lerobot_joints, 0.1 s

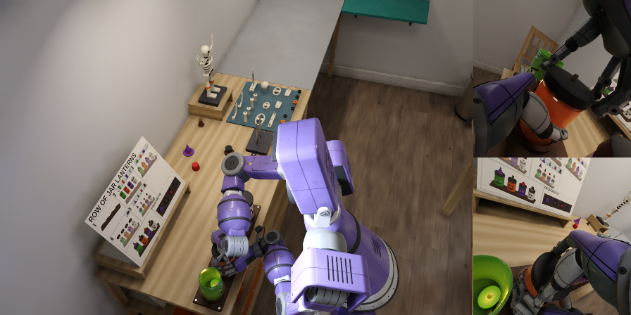R joints 90 21 -102 116 46 -115 151, 390 -71 134, 2 -1 -100, 58 -82 2, 90, tips 17 -9 124, 21 94 128, 7 97 126, -11 97 122. L joints 33 -3 -81 76 122 99 -3, 394 -76 62, 90 -24 -37, -27 -96 -2, 69, tips 19 -4 124, 20 -87 125, 4 -90 125, -13 -91 121. Torso joints 480. Base. Camera 190 639 1552, 10 -63 -77, -99 -8 -6
{"right_j1.pos": 90.0, "right_j2.pos": 20.7, "right_j3.pos": -102.2, "right_j4.pos": 115.5, "right_j5.pos": 46.2, "right_j6.pos": -115.3, "right_j7.pos": 150.8, "right_grip.pos": 93, "right_thumb_x.pos": 17.2, "right_thumb_y.pos": -9.1, "right_thumb_z.pos": 124.1, "right_index_x.pos": 21.3, "right_index_y.pos": 94.0, "right_index_z.pos": 127.6, "right_middle_x.pos": 6.7, "right_middle_y.pos": 96.8, "right_middle_z.pos": 126.2, "right_ring_x.pos": -11.1, "right_ring_y.pos": 96.8, "right_ring_z.pos": 122.0, "left_j1.pos": 33.3, "left_j2.pos": -3.2, "left_j3.pos": -80.7, "left_j4.pos": 76.1, "left_j5.pos": 121.6, "left_j6.pos": 99.2, "left_j7.pos": -2.7, "left_grip.pos": 72, "left_thumb_x.pos": 18.6, "left_thumb_y.pos": -4.3, "left_thumb_z.pos": 124.1, "left_index_x.pos": 20.1, "left_index_y.pos": -87.5, "left_index_z.pos": 125.0, "left_middle_x.pos": 4.2, "left_middle_y.pos": -89.6, "left_middle_z.pos": 124.7, "left_ring_x.pos": -12.6, "left_ring_y.pos": -90.7, "left_ring_z.pos": 121.4, "t1.pos": 479.7, "forward.pos": 0.0, "left.pos": 0.0, "turn_left.pos": 0.0}

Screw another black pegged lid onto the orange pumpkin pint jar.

{"right_j1.pos": 89.8, "right_j2.pos": 21.0, "right_j3.pos": -102.3, "right_j4.pos": 115.7, "right_j5.pos": 46.3, "right_j6.pos": -115.2, "right_j7.pos": 150.9, "right_grip.pos": 100, "right_thumb_x.pos": 13.2, "right_thumb_y.pos": -11.1, "right_thumb_z.pos": 123.1, "right_index_x.pos": 21.3, "right_index_y.pos": 104.0, "right_index_z.pos": 124.6, "right_middle_x.pos": 4.7, "right_middle_y.pos": 105.8, "right_middle_z.pos": 125.2, "right_ring_x.pos": -12.1, "right_ring_y.pos": 106.8, "right_ring_z.pos": 122.0, "left_j1.pos": 33.1, "left_j2.pos": -3.1, "left_j3.pos": -80.5, "left_j4.pos": 76.7, "left_j5.pos": 121.9, "left_j6.pos": 99.2, "left_j7.pos": -2.4, "left_grip.pos": 56, "left_thumb_x.pos": 23.1, "left_thumb_y.pos": -41.1, "left_thumb_z.pos": 119.0, "left_index_x.pos": 19.1, "left_index_y.pos": -69.7, "left_index_z.pos": 124.1, "left_middle_x.pos": 4.0, "left_middle_y.pos": -80.8, "left_middle_z.pos": 123.4, "left_ring_x.pos": -12.2, "left_ring_y.pos": -85.4, "left_ring_z.pos": 121.3, "t1.pos": 479.6, "forward.pos": 0.1, "left.pos": -0.1, "turn_left.pos": 0.0}
